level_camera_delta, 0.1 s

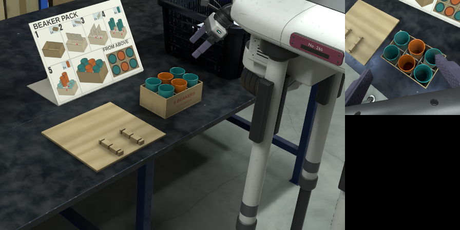R 129 821 1797, -64 77 -2, -4 -1 100, 110. Camera 1842, 3 52 85, 100 -6 0

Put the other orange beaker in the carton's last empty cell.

R505491501500500500500
